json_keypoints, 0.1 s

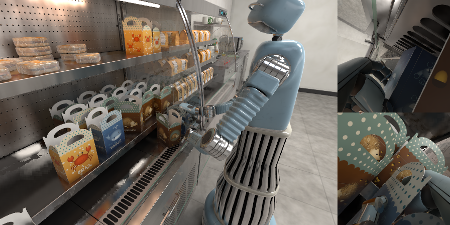R 512 -56 827, 44 -12 -89, 89 -7 45, 35, tips 16 64 127, 25 115 128, 7 115 127, -9 62 66, -20 61 57. L 452 -62 818, 89 -38 27, 28 90 33, 99, tips 16 -30 127, 25 -147 127, 7 -144 128, -10 -64 60, -21 -62 53. Camera 112 883 1354, 39 -81 -44, -90 -44 0
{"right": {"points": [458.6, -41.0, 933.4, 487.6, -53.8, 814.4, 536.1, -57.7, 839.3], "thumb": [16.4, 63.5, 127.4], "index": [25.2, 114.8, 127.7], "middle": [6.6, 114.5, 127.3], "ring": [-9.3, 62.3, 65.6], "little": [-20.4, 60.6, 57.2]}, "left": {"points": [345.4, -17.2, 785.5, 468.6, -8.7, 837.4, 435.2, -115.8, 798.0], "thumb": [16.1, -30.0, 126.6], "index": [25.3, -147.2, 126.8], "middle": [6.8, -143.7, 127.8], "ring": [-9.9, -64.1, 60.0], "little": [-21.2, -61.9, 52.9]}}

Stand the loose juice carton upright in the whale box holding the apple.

{"right": {"points": [455.1, -40.4, 949.8, 484.9, -52.3, 830.5, 537.2, -52.3, 858.1], "thumb": [16.4, 61.0, 127.4], "index": [25.2, 117.4, 127.7], "middle": [6.5, 116.8, 127.3], "ring": [-9.4, 62.9, 63.7], "little": [-19.7, 60.7, 54.9]}, "left": {"points": [344.7, -16.8, 785.6, 465.7, -15.3, 835.2, 436.3, -109.1, 800.1], "thumb": [15.8, -32.9, 127.0], "index": [25.3, -143.5, 128.1], "middle": [6.9, -144.3, 128.0], "ring": [-9.9, -63.9, 60.0], "little": [-20.3, -61.4, 53.1]}}
